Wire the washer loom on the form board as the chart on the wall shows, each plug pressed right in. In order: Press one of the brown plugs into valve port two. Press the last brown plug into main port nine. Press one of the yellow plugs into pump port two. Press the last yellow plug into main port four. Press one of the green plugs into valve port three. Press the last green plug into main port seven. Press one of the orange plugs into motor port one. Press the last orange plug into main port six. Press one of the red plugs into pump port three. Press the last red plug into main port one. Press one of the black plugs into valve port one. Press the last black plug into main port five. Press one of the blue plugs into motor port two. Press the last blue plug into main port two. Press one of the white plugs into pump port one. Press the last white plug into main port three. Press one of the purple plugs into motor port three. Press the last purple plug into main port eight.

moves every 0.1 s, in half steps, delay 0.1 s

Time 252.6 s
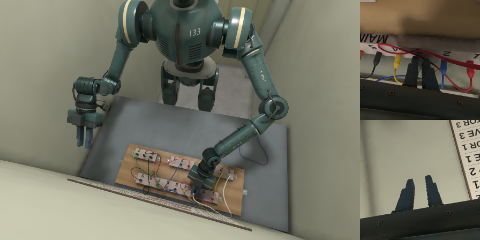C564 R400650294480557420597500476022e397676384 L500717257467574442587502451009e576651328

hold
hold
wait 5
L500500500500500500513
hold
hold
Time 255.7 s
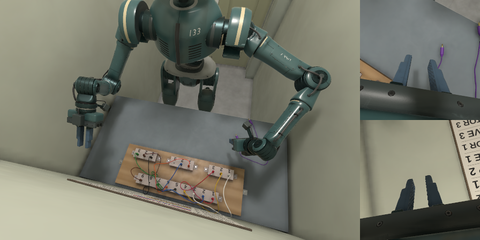C564 R400650294480557420597500476022e397676384 L551702316478584549597518514032e607635345

L545566548537492484500
L526560531526494487500
L511546512516496492500
L503526503
hold
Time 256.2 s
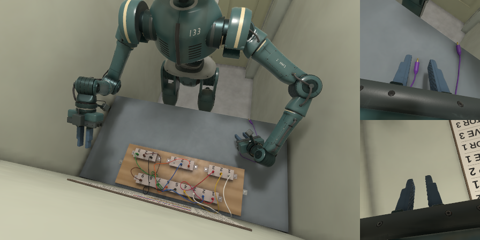C564 R400650294480557420597500476022e397676384 L561717327482568571597501524032e603642343

hold
hold
hold
L500500498500500500487
L500508498
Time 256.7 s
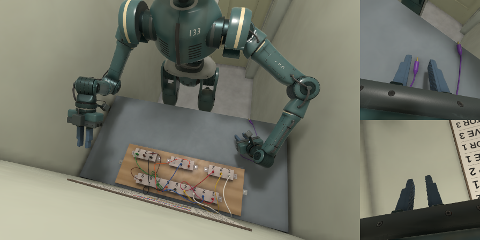C564 R400650294480557420597500476022e397676384 L561718327482567572597500524032e603642343

L498516499
L498526499
L498532499
L500530500502500500500
L500524500
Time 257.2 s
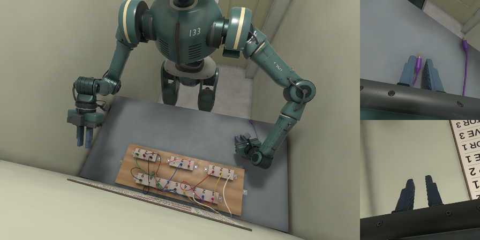C564 R400650294480557420597500476022e397676384 L561724327482567572597500524019e600645342

L500516500500500500500
L500512500
hold
hold
L500506500500500500481
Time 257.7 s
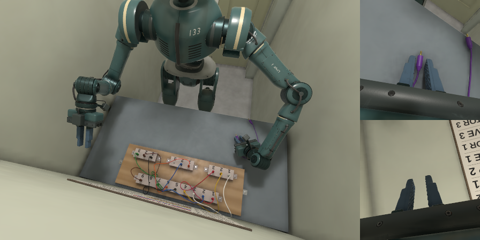C564 R399650294480557420597500476022e397676384 L561726327482567572597500524019e599647341

hold
hold
hold
hold
hold
L498488499498500499500
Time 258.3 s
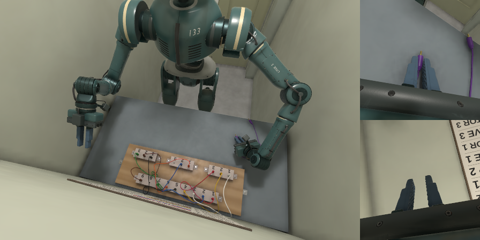C564 R399650294480557420597500476022e397676384 L560726326482566573597501524010e598647341

L488466495494500500500
L474438488484502502500
L464422486474504504500
L448416480465506507500
L435418473457506509500e524456513
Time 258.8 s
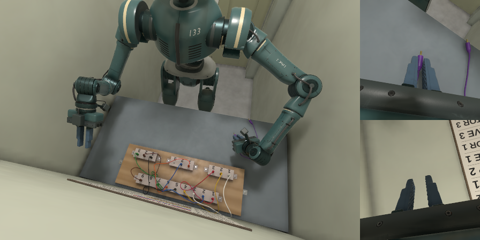C564 R400650294480557420597500476022e397676384 L554713324482576562598505521010e604641343

L422430468451508508500e511462501
L413444466448510507500
L409462465450510504500
L408476463450510504500
L408486461447510503500
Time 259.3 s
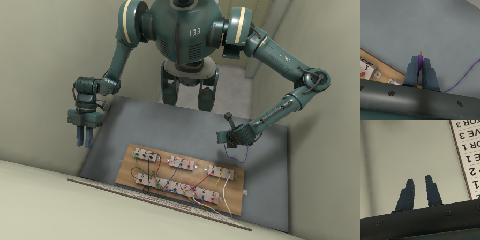C564 R400650294480557420597500476022e397676384 L535698316482594528598516509010e605633342

L406492462447510501500
L406496462447512501500
L406500462446512499500
L403504460446512497500e420514452
L401506459447510495500e410516453
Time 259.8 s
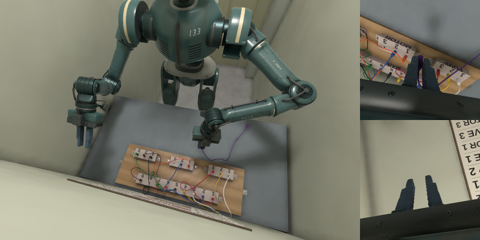C564 R400650294480557420597500476022e397676384 L507696305482596477598516489010e592635332

L396512456447510495500e397526458
L399520457451510494500e393536469
L410536463457508494500e401538482
L426548469466506494500e414540493
L456552480479502497500e445536502
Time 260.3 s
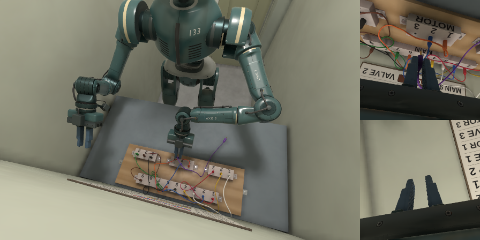C564 R400650294480557420597500476022e397676384 L481702294483578440597503476010e565642322

L483548490491500498500
L499530496498500499500
hold
hold
hold
hold
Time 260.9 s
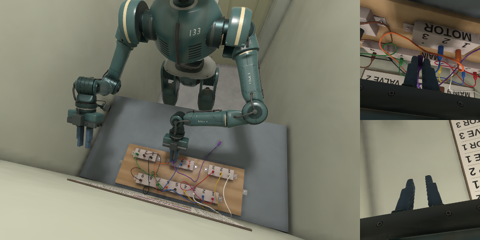C564 R400650294480557420597500476022e397676384 L477710293483574435597500476010e557648322

hold
L503500497
hold
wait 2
L499508504
L498516509502500501500
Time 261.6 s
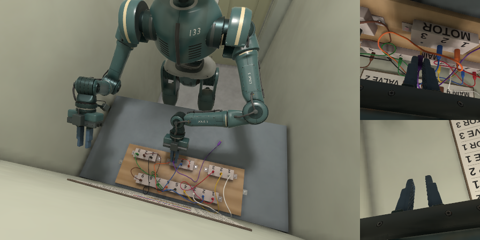C564 R400650294480557420597500476022e397676384 L477710292484574435597500476010e557648323

L498520507
L499518504
L500514500
L499508496
L501506496
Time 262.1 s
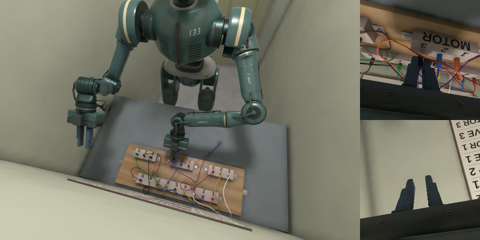C564 R400650294480557420597500476022e397676384 L477714293483575436597501476010e557651323

L502508500
L503514503501500498500
L503520503503500497500
L503518503
hold
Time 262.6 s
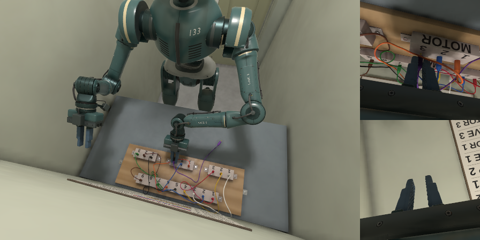C564 R400650294480557420597500476022e397676384 L477716293483575436597501476010e557652324

hold
L505522503505500497500
L505532505507500496500
L507536504509500496500e494506501
L508538506e494506501
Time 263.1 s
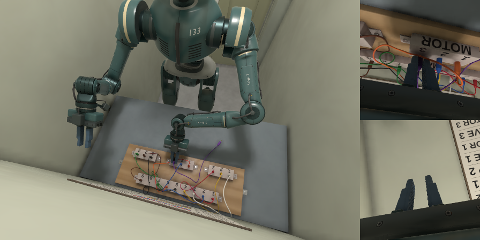C564 R400650295480557420597500476022e397676384 L477717293483575436597501476010e556652324

L508542508511500495500
L510546508
L510546508513500495500
hold
hold
L508534506509500496500
